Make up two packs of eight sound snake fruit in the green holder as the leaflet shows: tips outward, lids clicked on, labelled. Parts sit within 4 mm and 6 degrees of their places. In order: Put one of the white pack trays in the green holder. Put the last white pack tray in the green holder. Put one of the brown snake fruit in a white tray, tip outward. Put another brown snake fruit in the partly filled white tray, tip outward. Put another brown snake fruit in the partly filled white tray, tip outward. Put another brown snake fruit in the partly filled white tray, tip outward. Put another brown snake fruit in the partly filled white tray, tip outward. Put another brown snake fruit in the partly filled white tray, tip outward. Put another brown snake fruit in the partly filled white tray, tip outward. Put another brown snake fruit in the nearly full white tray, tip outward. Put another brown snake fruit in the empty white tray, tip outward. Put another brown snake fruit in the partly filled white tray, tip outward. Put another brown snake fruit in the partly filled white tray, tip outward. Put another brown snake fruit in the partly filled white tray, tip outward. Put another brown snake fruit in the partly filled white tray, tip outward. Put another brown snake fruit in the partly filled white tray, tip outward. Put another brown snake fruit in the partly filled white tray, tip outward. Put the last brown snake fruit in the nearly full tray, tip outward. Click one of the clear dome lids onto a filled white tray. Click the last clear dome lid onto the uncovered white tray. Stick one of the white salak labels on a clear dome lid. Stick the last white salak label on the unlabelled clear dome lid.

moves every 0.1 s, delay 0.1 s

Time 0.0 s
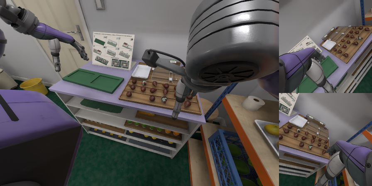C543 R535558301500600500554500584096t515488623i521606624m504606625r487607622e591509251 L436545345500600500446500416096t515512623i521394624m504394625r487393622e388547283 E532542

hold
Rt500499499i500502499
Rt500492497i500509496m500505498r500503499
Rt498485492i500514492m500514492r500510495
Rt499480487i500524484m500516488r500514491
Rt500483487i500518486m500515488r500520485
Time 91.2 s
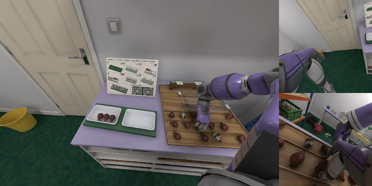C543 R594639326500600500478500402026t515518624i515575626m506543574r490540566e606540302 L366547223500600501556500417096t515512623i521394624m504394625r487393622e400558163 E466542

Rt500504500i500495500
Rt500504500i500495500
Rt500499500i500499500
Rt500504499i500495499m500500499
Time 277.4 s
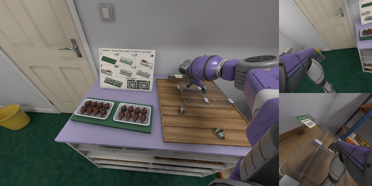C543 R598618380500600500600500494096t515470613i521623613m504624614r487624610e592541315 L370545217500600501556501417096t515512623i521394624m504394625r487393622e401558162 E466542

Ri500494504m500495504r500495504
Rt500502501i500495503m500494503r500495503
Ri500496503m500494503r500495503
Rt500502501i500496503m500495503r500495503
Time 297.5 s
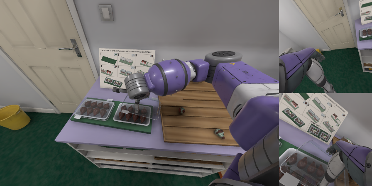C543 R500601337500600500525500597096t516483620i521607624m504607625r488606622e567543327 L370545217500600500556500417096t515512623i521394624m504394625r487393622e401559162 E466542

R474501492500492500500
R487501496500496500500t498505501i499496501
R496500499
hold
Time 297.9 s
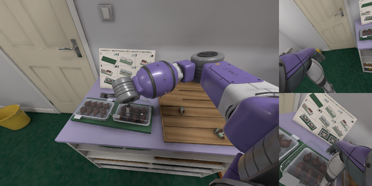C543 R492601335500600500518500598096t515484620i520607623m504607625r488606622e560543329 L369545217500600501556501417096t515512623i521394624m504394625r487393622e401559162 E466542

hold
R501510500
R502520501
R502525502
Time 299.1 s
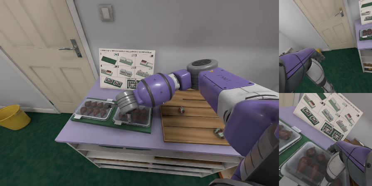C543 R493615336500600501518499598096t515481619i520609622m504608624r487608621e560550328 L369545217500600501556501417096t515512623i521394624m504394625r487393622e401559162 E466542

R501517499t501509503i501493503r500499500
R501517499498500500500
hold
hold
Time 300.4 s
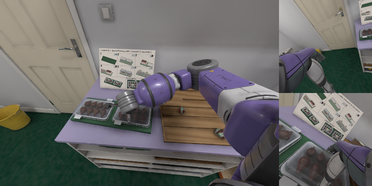C543 R493615336500600500518500598096t516478618i521613621m504611624r488611620e560550328 L370545217500600501556501417096t515512623i521394624m504394625r487393622e401559162 E466542

hold
hold
R500500499
R500501498
R499502498t497512504i500492503r500497501
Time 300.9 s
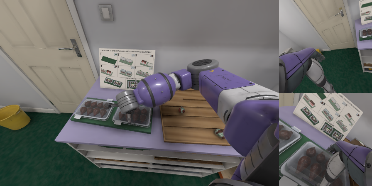C543 R493615335500600500518500598096t516478618i521612621m504611624r488611620e560550328 L369545217500600501556501417096t515512623i521394624m504394625r487393622e401559162 E466542

R499502498
R500503498
R500504498
hold
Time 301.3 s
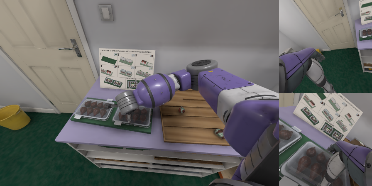C543 R493615335500600501518499598096t514478618i521613621m504612624r488611620e560550328 L369545217500600501556501417096t515512623i521394624m504394625r487393622e401559162 E466542

hold
R500503498t499506502i500496502m500496501r500498501
Rt501500500i500499500m500499500r500499500
Rt500499499i500500499m500501499r500501499
Rt500498499i500500499m500501499r500501499
Rt500497498i500502499m500502499r500502499
Rt500497498i500502499m500502499r500502499
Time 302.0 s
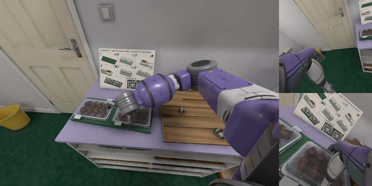C543 R493616335500600500518500598096t514476617i521615619m504615622r488614618e560550328 L369545217500600501556501417096t515512623i521394624m504394625r487393622e401559162 E466542

Rt500494496i500508494m500509493r500507494
Rt500492493i500511490m500511489r500511491
Rt500496496i500509492m500508492
Ri500503498m500502497r500505496
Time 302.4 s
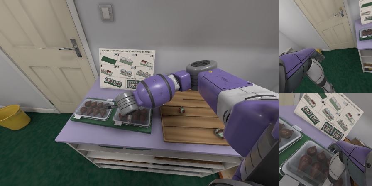C543 R493616335500600500518500598096t515468612i521624612m504624614r487623612e560551328 L369545217500600501556501417096t515512623i521394624m504394625r487393622e401559162 E466542

R500498500i500499501
R500493500t500501501i500498502
R500489500i500498501
R500486501
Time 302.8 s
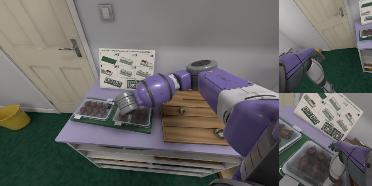C543 R493614335500600500518500598096t515469612i521625612m504625613r487625609e560550328 L369545217500600501556501417096t515512623i521394624m504394625r487393622e401559162 E466542

R500481501e501489502
R500475500e501485503
R500473500
R500478500
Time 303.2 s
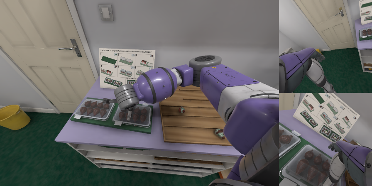C543 R493605335500600500518500598096t515470612i521624612m504625613r487625609e561544328 L370545217500600501556501417096t515512623i521394624m504394625r487393622e401558162 E466542

R500486500
R500495500
hold
R500500500
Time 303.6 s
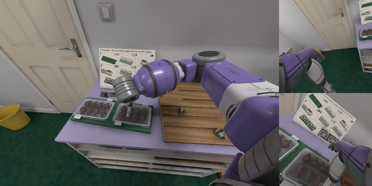C543 R493600335500600500518500598096t515470612i521624612m504625613r487625609e561543329 L370545217500600501556501417096t515512623i521394624m504394625r487393622e401558162 E466542

hold
Ri500499501
Rt500504503i501495504m501497502r500491504
Rt502509507i502489509m501491507r500455506
Rt500515509i502486510m502486510r501423483
Rt500515508i502487508m502485510r502430459
Rt502510505i501491504r501461453
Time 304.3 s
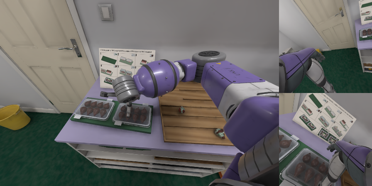C543 R493600335500600500518500598096t515481620i523612622m505614621r490562606e561543329 L370545217500600501556501417096t515512623i521394624m504394625r487393622e401558162 E466542

Rr501490475
Rt500501500r501499489
Rt498500500
R504499506501500500500t498506501i500491501m500494499
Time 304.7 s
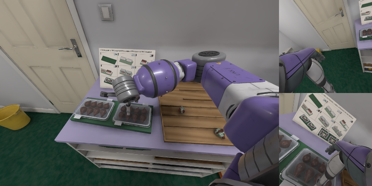C543 R493600335500600500518500598096t516488623i524606624m506606626r490540568e561543329 L370545217500600501556501417096t515512623i521394624m504394625r487393622e401558162 E466542

R510497516504500499500t499511501i500485501m500489499
R517494527508499499500t500512501i500486501m500488500
R523492536510499499500t500513500i500488500m500487500e526493493
R528491540511499498500t500513500i500488500m500487500e531492491
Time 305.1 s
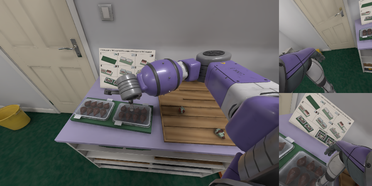C543 R498598343501600507517493598078t515499624i524591626m506595625r490541567e569541327 L370545217500600501556501417096t515512623i521394624m504394625r487393622e401558162 E466542

R531492541512498498500t500513500i500489500m500488500e532492489
R533493539512498498500t500512500i500488500m500488500
R536492539512498498500t500511500i500493500m500488500
R537492537512499499500t500509500i500495500m500493500
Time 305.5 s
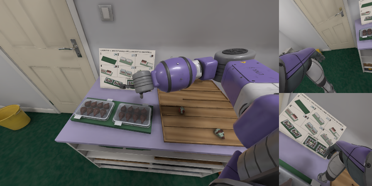C543 R512595361504597524514476596048t515515624i524576626m506579625r490541567e583539321 L370545217500600501556501417096t515512623i521394624m504394625r487393622e401559162 E466542

R537494534512499499500t500502500i500496500m500495500
R539495532512498499500t500502500i500497500m500497500
R542495531513498498500m500499500r500500499
R544495529513499499500t500507499i500497499m500497499r500500497
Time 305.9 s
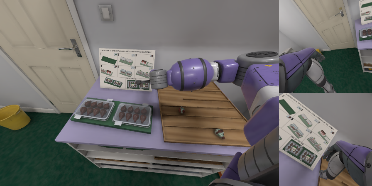C543 R528592376505591540511459591037t515520624i524571626m506572625r490541567e595539313 L369545217500600501556501417096t515512623i521394624m504394625r487393622e401559162 E466542

R545496527512499499500t500501500i500499500m500500501r500499500
R546496526512498499500t500504500i500498500m500498500r500500499
R547497524512498499500t500499500i500502500m500501500r500500501
R548498520512498499500t500499500i500501500
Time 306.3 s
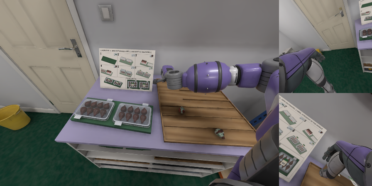C543 R548590388506583556508444582031t515524624i524570625m506571625r490540565e605537303 L369545217500600501556501417096t515512623i521394624m504394625r487393622e401559162 E466542

R549498518512499499500m500501500
R549499516512499500500
R549499515512498500500e511500485 Le500501500
R544500512510498499500
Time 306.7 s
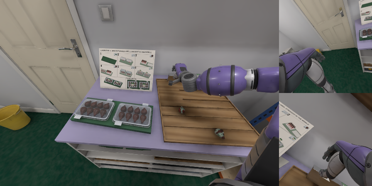C543 R568589396505572569506430572034t515522624i524571625m506572625r490540566e611536296 L369545217500600501556501417096t515512623i521394624m504394625r487393622e401559162 E466542

R533499508508499500500
R519501504505500500500
hold
hold
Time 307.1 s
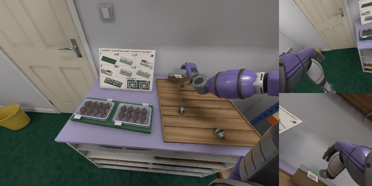C543 R581588399505564576504423564034t515522624i524571625m506572625r490540566e612536294 L370545217500600501556501417096t515512623i521394624m504394625r487393622e401559162 E466542

hold
hold
R500510502
R500521505
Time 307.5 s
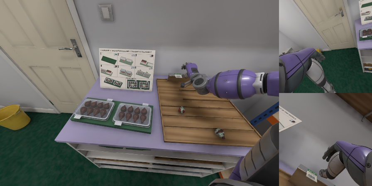C543 R581590400505564577504423564034t515522624i524571625m506572625r490540566e611536295 L370545217500600501556501417096t515512623i521394624m504394625r487393622e401559162 E466542

R500529507
R500529508
R500526512
R501520516
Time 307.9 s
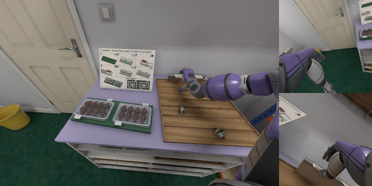C543 R581601403505564577504423564034t515522624i524571625m506572625r490540566e605540303 L370545217500600501556501417096t515512623i521394624m504394625r487393622e401558162 E466542

R501514517
R501507514
R501502512
R500501511
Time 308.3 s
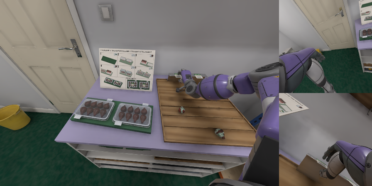C543 R581605410505564577504423564034t515522624i524571625m506572625r490540566e600543308 L370545217500600501556501417096t515512623i521394624m504394625r487393622e401558162 E466542

R500501507
R500501503
hold
hold
Rt500502500i500497500m500498500
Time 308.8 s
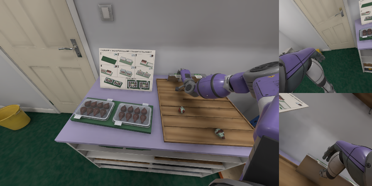C543 R581606412505564576504423564034t515522624i524571625m506572625r490540566e599544309 L370545217500600501556501417096t515512623i521394624m504394625r487393622e401559162 E466542

Rt500504500i500495500m500496500
Rt500504500i500495500m500495500
Rt500504500i500495500m500495500
Rt500503500i500495500m500495500
Rt500503500i500495500m500495500
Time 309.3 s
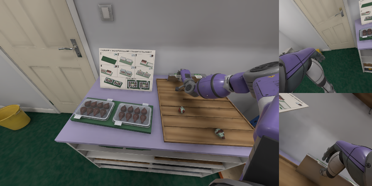C543 R581606412505564576504423564023t515527624i524565625m506566625r490540566e599544309 L370545217500600501556501417096t515512623i521394624m504394625r487393622e401559162 E466542

Rt500503500i500495500m500495500
Rt500504500i500495500m500495500
Rt500504500i500495500m500495500
Rt500504500i500495500m500495500
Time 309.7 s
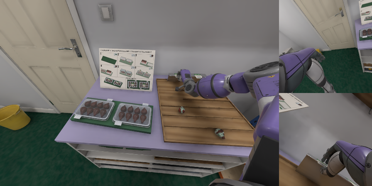C543 R581606412505564576504423564013t515531624i524559626m506560625r490540566e599544309 L370545217500600501556501417096t515512623i521394624m504394625r487393622e401559162 E466542

Rt500504500i500495500m500495500
Rt500504500i500494500m500495500
Rt500504500m500495500
Rt500504500m500496500
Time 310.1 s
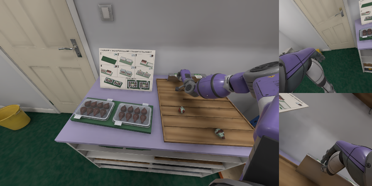C543 R581606412505564577504423564002t515535624i524553626m506554625r490540566e599544309 L370545217500600501556501417096t515512623i521394624m504394625r487393622e401559162 E466542

Rt500505500
Rt500502499i499496499
R500499501t500504498i499495498m500497498r500500498
R500494500t500503499r500500497
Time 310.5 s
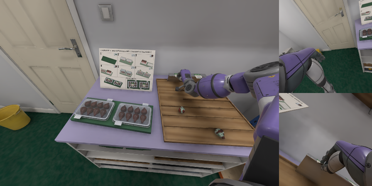C543 R581605412505564577504423564000t515537624i524552626m507552626r490540566e599544309 L370545217500600501556501417096t515512623i521394624m504394625r487393622e401559162 E466542

R500486498
R499476492i499497499r500500497
R497468487t501504499r500501498
R485465488498500500500
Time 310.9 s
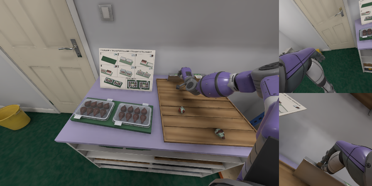C543 R581598410505564576504423564000t515537624i524550625m507551625r490540562e605540304 L370545217500600501556501417096t515512623i521394624m504394625r487393622e401559162 E466542

R472463491496501500500
R461466494495501501500
R454469495494501501500
R450471495494501501500
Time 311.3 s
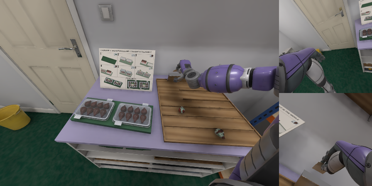C543 R568583406506569572506427568000t515538624i524550625m507551625r490541561e607537301 L370545217500600501556501417096t515512623i521394624m504394625r487393622e401558162 E466542

R451473494494502500500
R449474493493502500500
R449477492493502501500e479493523
R448480490494502501500
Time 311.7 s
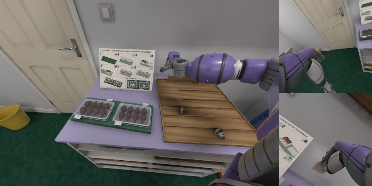C543 R547572403507575565509434575000t515538624i524550625m507551625r490541561e600536309 L370545217500600501556501417096t515512623i521394624m504394625r487393622e401558162 E466542

R447480489494502500500
R448486487493501500500
R448488487494501501500
R446491485494502501500
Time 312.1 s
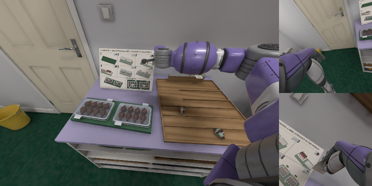C543 R525565398507581558511442580000t515538624i524550625m507551625r490541561e586533320 L370545217500600500556501417096t515512623i521394624m504394625r487393622e401559162 E466542

R446494483494502501500e456491521
R447497482494502501500e454490518
R447500481494502501500
R449505479493502501500
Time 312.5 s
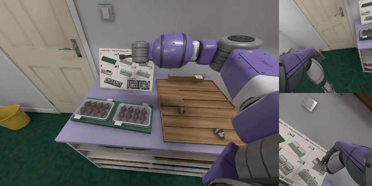C543 R502563390508586550514449585000t515538624i524550625m507551625r490541561e566530328 L370545217500600501556501417096t515512623i521394624m504394625r487393622e401559162 E466542

R449508478493502501500
R450510477494502502500e453500505
R452513476494501502500e453500502
R452517475494501501500
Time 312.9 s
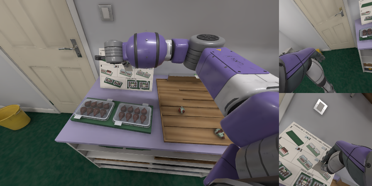C543 R480568381507591542518458589000t515538624i524550625m507551625r490541561e545531331 L369546217500600501556501417096t515512623i521394624m504394625r487393622e401559162 E466542

R455520475494502501500
R456521475494502502500
R457524474494501502500e457511491
R460526474494501501500e458511488
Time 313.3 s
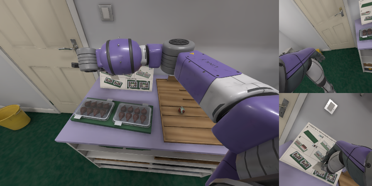C543 R461576369506594533521467592000t515538624i524550625m507551625r490541561e526536328 L369545217500600500556501417096t515512623i521394624m504394625r487393622e401559162 E466542

R461527473494502501500e459514485
R462528473494502502500e462516483
R465529475495501502500e465516482
R472523479496501502500
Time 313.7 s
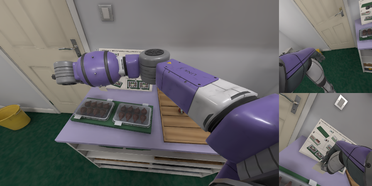C543 R444588358505597524524475594000t515538624i524550625m507551625r490541561e509542321 L370545217500600500556500417096t515512623i521394624m504394625r487393622e401559162 E466542

R481517485497500501500
R491509493498500501500
R497503498
hold
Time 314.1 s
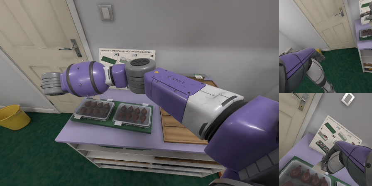C543 R437594353504598520525479595000t515538624i524550625m507551625r490541561e504545318 L369545217500600501556501417096t515512623i521394624m504394625r487393622e401559162 E466542

hold
R499507498499499500500
R498513495498498500500
R497514492497499500500
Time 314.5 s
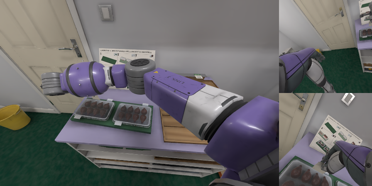C543 R437596352503598519524480595000t515538624i524550625m507551625r490541561e504546318 L369545217500600501556501417096t515512623i521394624m504394625r487393622e401559162 E466542

R497511490496500500500
R498509490495500501500t501505499i500498500r500500499
R499508490495500501500
R499510491495500501500
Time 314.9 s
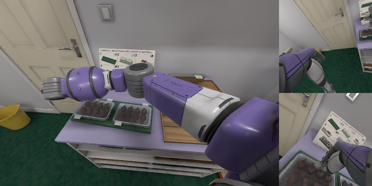C543 R435601348502599513524486596000t515538624i524550626m507551625r490541561e504549317 L369545217500600501556501417096t515512623i521394624m504394625r487393622e401559162 E466542

R498510491495500501500
R498510493495500501500t501505498
R499509494496500501500
R500507496
